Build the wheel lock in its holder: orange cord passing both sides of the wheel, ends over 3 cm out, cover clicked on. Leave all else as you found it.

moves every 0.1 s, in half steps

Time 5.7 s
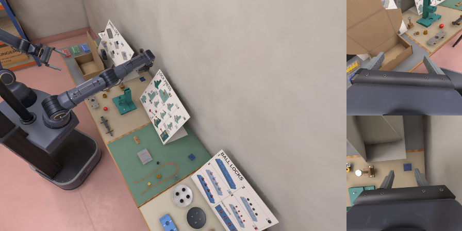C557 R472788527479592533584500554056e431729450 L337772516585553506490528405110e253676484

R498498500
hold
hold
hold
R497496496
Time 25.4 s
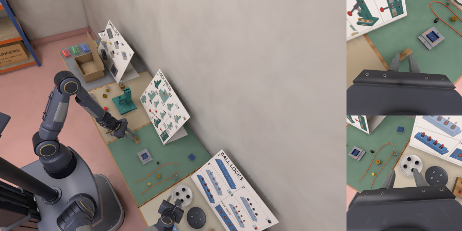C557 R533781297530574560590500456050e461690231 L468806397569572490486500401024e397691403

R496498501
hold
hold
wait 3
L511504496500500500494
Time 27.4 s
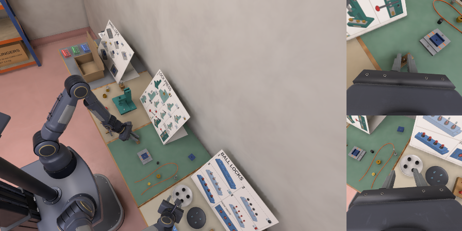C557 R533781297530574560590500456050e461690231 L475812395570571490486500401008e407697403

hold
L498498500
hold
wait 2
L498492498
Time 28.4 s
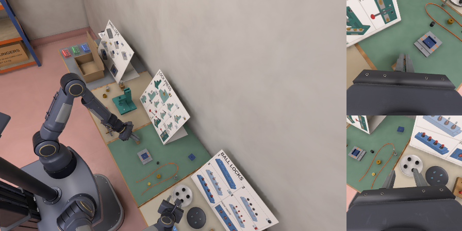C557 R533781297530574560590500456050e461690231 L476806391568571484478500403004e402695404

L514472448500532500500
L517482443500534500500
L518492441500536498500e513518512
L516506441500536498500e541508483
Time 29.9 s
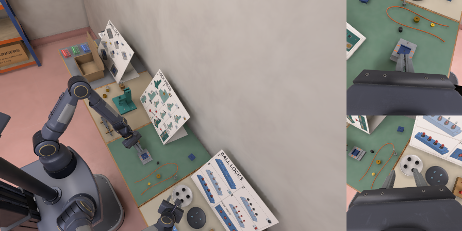C557 R533781297530574560590500456050e461690231 L483807371556572458440500420004e408699405

L509500492500500498500
L519502484
L526506478
L530508475
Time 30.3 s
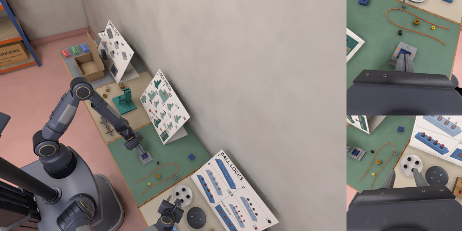C557 R533781297530574560590500456050e461690231 L487807368556571458440500420004e411701404

L521510481498500498500
L510510490
L502508500
L498506500
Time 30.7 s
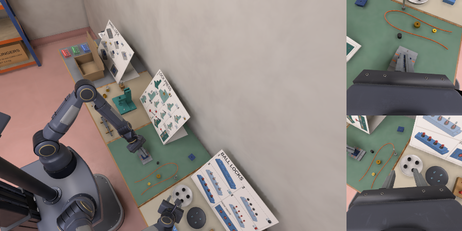C557 R533781297530574560590500456050e461690231 L490810366556571457440500420004e414704405

L498506500
L498506500
L498504500
L496506501
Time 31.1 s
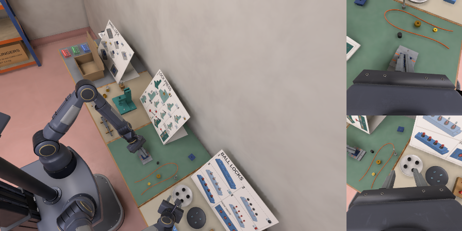C557 R533781297530574560590500456050e461690231 L490811366557571457440500420004e414706406

hold
hold
hold
L498500500500500502510
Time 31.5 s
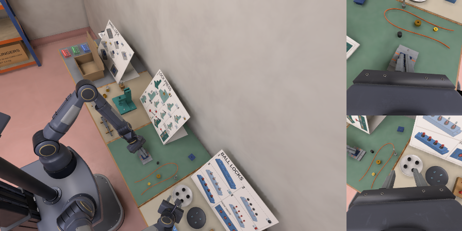C557 R533781297530574560590500456050e461690231 L490812366556571457440500420004e414706406

L498500500500500500509
hold
L498498500500500500500
L498498498
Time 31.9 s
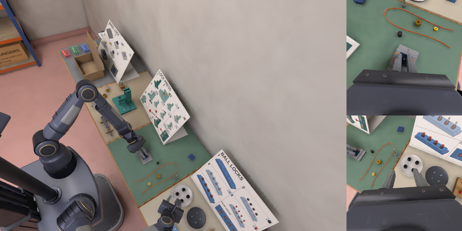C557 R533781297530574560590500456050e461690231 L490812366556571457440500420013e415706406

L498498498
hold
hold
L498492500
L498484498500500500527
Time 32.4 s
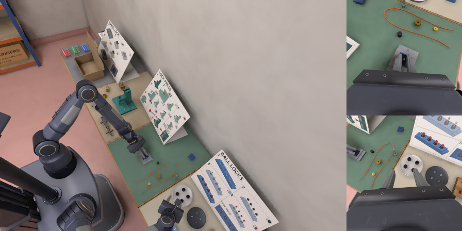C557 R533781297530574560590500456050e461690231 L490811366556571457440499420013e414706405

L499476488500502500500
L500472473500504500500
L504468450500506498500
L507472429500508498500
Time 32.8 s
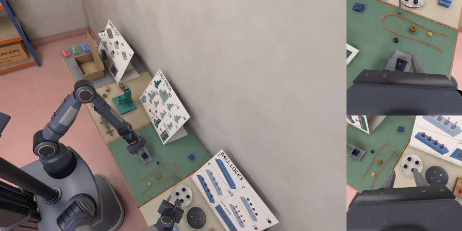C557 R533781297530574560590500456050e461690231 L491806360555571456438500422040e414701401

L508480412500510500500
L509490408500510500500
L508502412500510498500
L508510421500510498500
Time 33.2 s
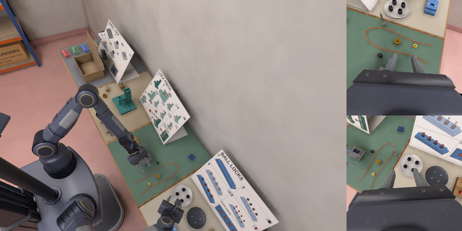C557 R533781297530574560590500456050e461690231 L494804341552571452432500427040e420702394

L506514433500508500500
L504516442498506500500
L502514459498504498500
L501508477500504498500
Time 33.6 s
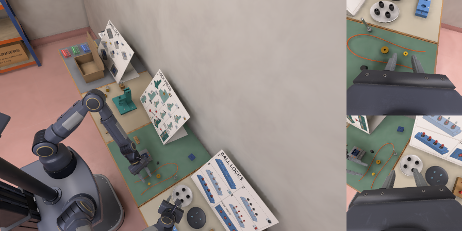C557 R533781297530574560590500456050e461690231 L495807329550570449429500430040e426709395

L500502490
hold
hold
hold
hold
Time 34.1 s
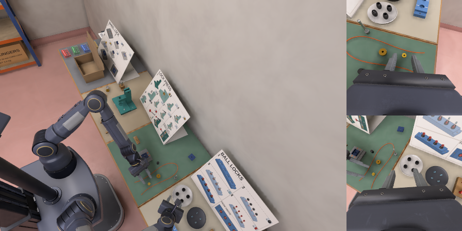C557 R533781297530574560590500456050e461690231 L496808327549570448428500431040e427709394

hold
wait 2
L503506493500500500488
L509514486
L514524481
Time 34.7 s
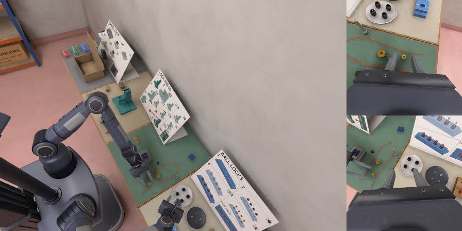C557 R533781297530574560590500456050e461690231 L497810325549570448428500431040e429712394

L516526480
L510522488
L503514495
L498508500
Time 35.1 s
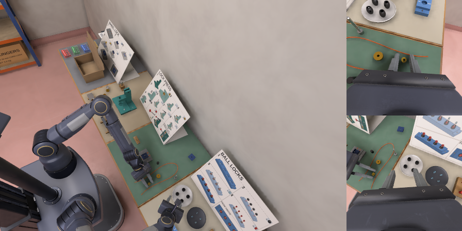C557 R533781297530574560590500456050e461690231 L500815323549570448428500431028e432719396

hold
hold
L498498500500500500472
hold
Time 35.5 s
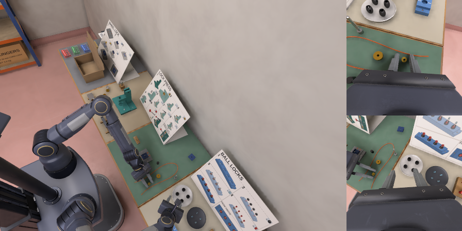C557 R533781297530574560590500456050e461690231 L500815323549570448428500431028e432720396

hold
hold
hold
hold
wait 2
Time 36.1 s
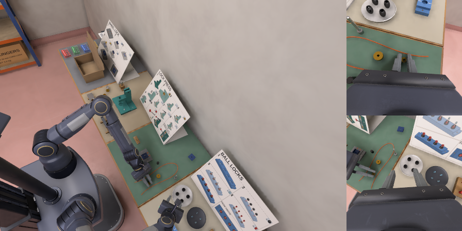C557 R533781297530574560590500456050e461690231 L500815323549570448428500431015e432720396

L496492499
L496484501
L492474512500498500500
L489466525e479444476
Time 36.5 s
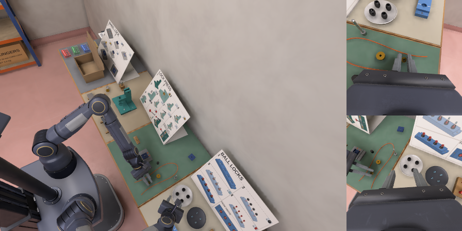C557 R533781297530574560590500456050e461690231 L499811325550570449428500430015e431715393

L481460547500496500500e467436480
L475460567500492500500e457436491
L471468584500490498500e451448510
L470480588500492500500e454466522
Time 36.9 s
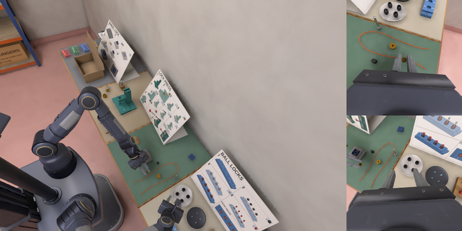C557 R533781297530574560590500456050e461690231 L494803339553570452432500426015e422702393

L467490595500492500500e454476532
L467498595500492500500
L469504586500492500500
L472510580500492500500
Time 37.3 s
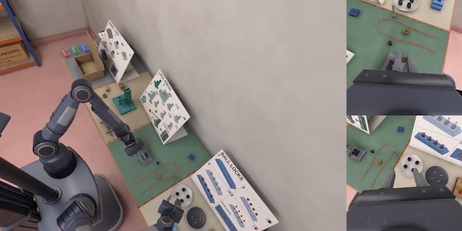C557 R533781297530574560590500456050e461690231 L487803359555570455437500422015e413699399

L476512570500494500500
L480512559500496500500
L484510542500496500500
L489506527
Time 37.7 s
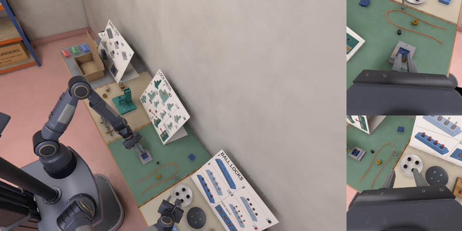C557 R533781297530574560590500456050e461690231 L484806370557570457440500420015e408699404

L494502511
hold
hold
hold
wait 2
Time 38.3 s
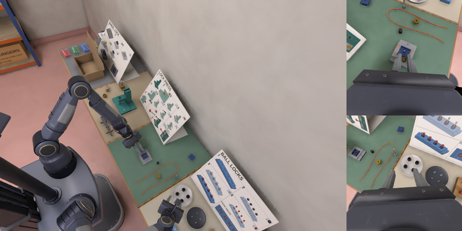C557 R533781297530574560590500456050e461690231 L484806371557570457440500420015e408699405

L507500494
L518500486
L526502478
L528504476
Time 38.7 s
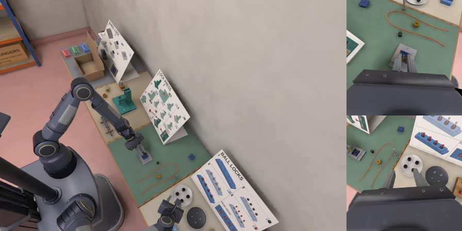C557 R533781297530574560590500456050e461690231 L488807368557570457439500420015e411701404

L521506483
L511508492
L502508498
L498508500
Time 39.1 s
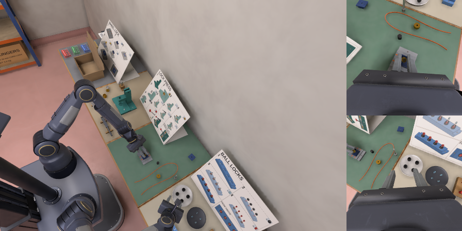C557 R533781297530574560590500456050e461690231 L490809366557570457440500420015e414703403

L496508501
L496510501
L498512500
L498510500
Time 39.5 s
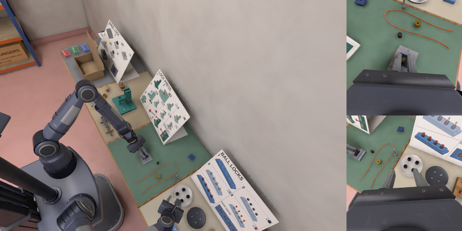C557 R533781297530574560590500456050e461690231 L490811366557570457440500420015e414705405

L498506500
hold
hold
L498500500500500500510
L498500500500500500507
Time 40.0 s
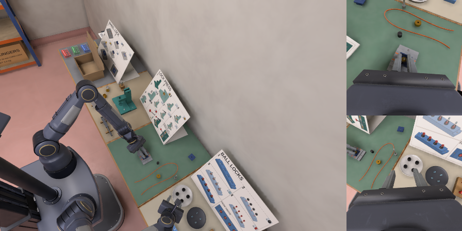C557 R533781297530574560590500456050e461690231 L490812366557570457440500420016e415706406

hold
hold
hold
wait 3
L498490500
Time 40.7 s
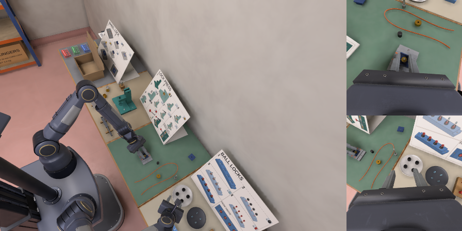C557 R533781297530574560590500456050e461690231 L490812366557570457440500420022e415706406

L500482500500500500503
L515472495
L535466491
L565466486500502498500
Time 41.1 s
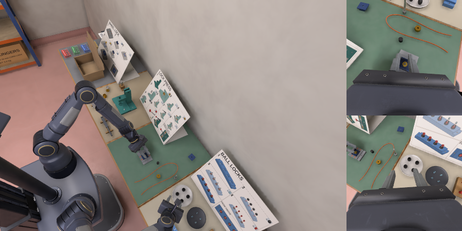C557 R533781297530574560590500456050e461690231 L494807365557570457440500420022e416702400

L587474484
L602484480500502498500
L604492478500502498500
L600500479498502498500
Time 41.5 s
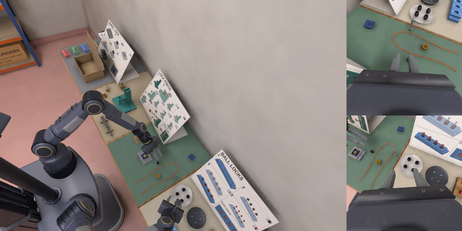C557 R533781297530574560590500456050e461690231 L515803361556569455438500422025e428705386

L592508481
L579516485499500496500
L567518488
L550516494500500498500
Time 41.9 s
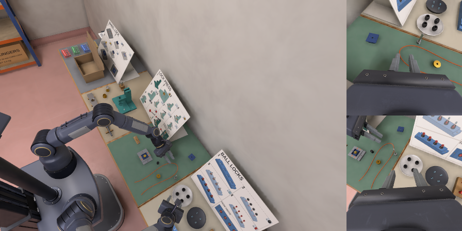C557 R533781297530574560590500456050e461690231 L533806358557568454437500422025e439717378

L532510495
L514504499500500498500
hold
hold
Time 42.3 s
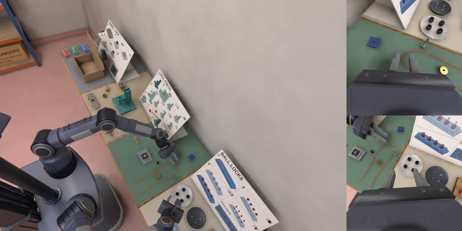C557 R533781297530574560590500456050e460690231 L538808357557568454437500423025e441721376

hold
hold
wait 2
L505506493500500500488
L514516487
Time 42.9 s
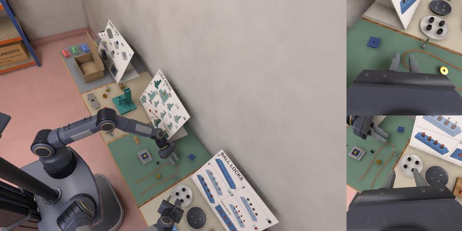C557 R533781297530574560590500456050e461690231 L538808357557568454437500422025e442722376

L521526483
L521528483
L514524489
L505516497
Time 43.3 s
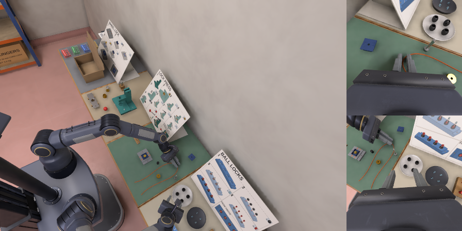C557 R533781297530574560590500456050e461690231 L543814353556568454437500423013e445729373

L500508502
hold
hold
L498500500500500500494
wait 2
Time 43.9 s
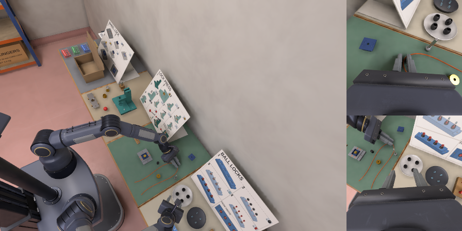C557 R533781297530574560590500456050e461690231 L543815353557568454437500422012e445731373

hold
hold
L496500499500500500497
hold
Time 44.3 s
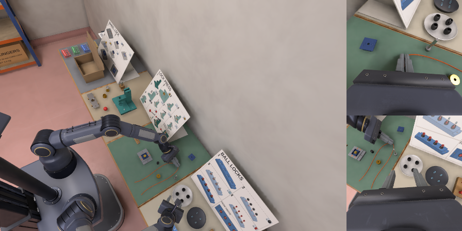C557 R533781297530574560590500456050e461690231 L543815354557568454437500422001e445731373

L496500499500500500505
hold
hold
hold
hold
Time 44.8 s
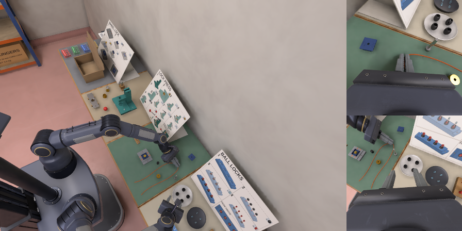C557 R533781297530574560590500456050e461690231 L543815353557568454437500422003e445730373

hold
hold
L496492499
L493480497
L484460491
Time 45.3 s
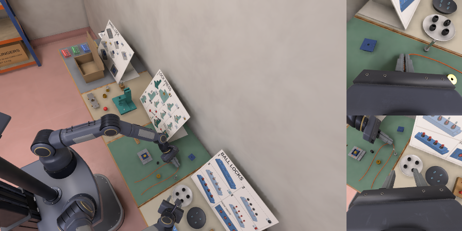C557 R533781297530574560590500456050e461690231 L542813353557568454437500422003e445729373

L472444485
L456432477500502500500
L442426467500502502500
L433424461502502502500
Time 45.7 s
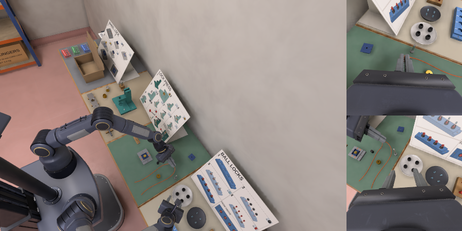C557 R533781297529574560590500456050e460690231 L533799347556569454436500423003e438713372

L428422458502502502500
L426424460e441416474
L428424460501502504500e438424470
L428422460e433428471
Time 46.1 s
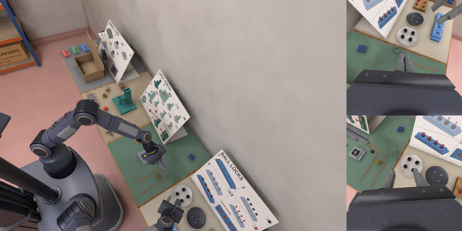C557 R533781297529574560590500456050e461690231 L518783338555570454436500424003e425695368

L428422460502502502500
L426422458502502502500
L428424458501502504500
L428424460501502504500
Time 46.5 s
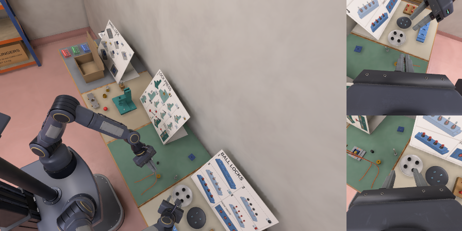C557 R533781297529574560590500456050e461690231 L503767329553571454435500424003e409681362

L426422458
L428422460502502502500
L431422462
L442426467502502502500
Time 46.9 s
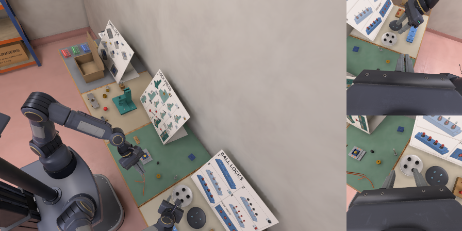C557 R533781297529574560590500456050e461690231 L488750320552572454434500425003e390673357

L454434475500502502500
L467442489500502502500
L472452502
L464466514
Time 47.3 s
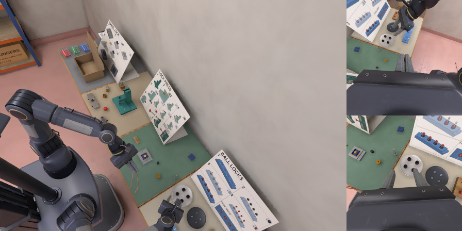C557 R533781297530574560590500456050e461690231 L481739319551573454433500425003e379670357

L450480525
L438490534
L429498540
L425500540
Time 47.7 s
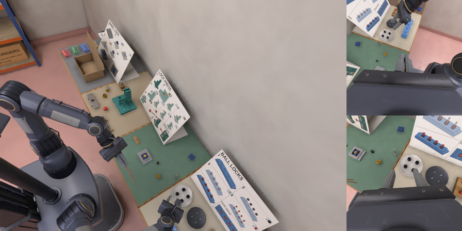C557 R533781297529574560590500456050e461690231 L468737326551573454433500425003e366670365

L425502540
L425502540
L427506540
L440516535
